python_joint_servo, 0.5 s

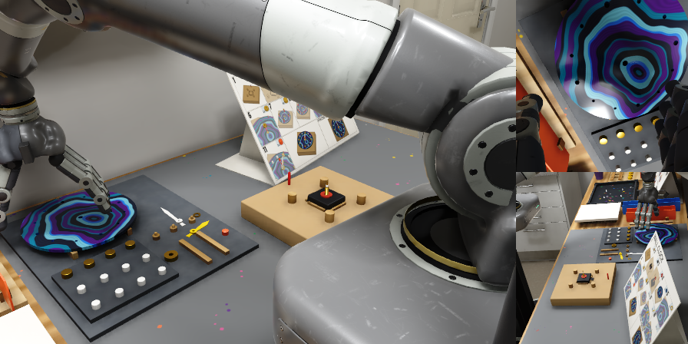R joints -39 66 -39 63 14 77 89, 718 215 87, -2 -8 -100, -32 -94 8, 152, tips 0 -92 176, 30 91 178, 0 90 178, -30 91 178. Torso joints 797. Base. Camera -107 379 529, 71 -55 -44, -62 -79 -1
arm.servo_j([-0.683, 1.153, -0.687, 1.101, 0.240, 1.337, 1.559])
arm.gripper.move(0.152)
arm.move_thumb(0.000, -0.092, 0.176)
arm.move_index(0.030, 0.091, 0.178)
arm.move_middle(0.000, 0.090, 0.178)
arm.move_ring(-0.030, 0.091, 0.178)
torso.move(0.797)
base.move(0.000, 0.000, 0.000)

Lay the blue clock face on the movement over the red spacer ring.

arm.servo_j([-0.670, 1.185, -0.666, 1.105, 0.275, 1.290, 1.563])
arm.gripper.move(0.133)
arm.move_thumb(0.000, -0.080, 0.177)
arm.move_index(0.030, 0.077, 0.179)
arm.move_middle(0.000, 0.077, 0.179)
arm.move_ring(-0.030, 0.077, 0.179)
